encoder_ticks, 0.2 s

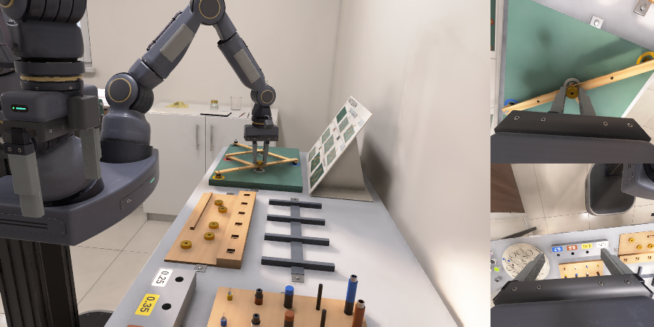R joints 16 -10 -15 113 -21 67 -25, 268 -420 255, 0 0 -100, 0 100 0, 110. L joints -3 39 -35 101 4 37 79, 442 366 60, 0 0 -100, -96 -26 0, 24. Torso joints 531. Base. Camera 543 -799 430, -12 94 -31, 99 14 4
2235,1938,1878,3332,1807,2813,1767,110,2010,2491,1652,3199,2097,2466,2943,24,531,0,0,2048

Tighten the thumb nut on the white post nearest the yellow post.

2235,1938,1878,3332,1806,2812,1767,110,2062,2471,1728,3199,2012,2466,2709,0,531,0,0,2048
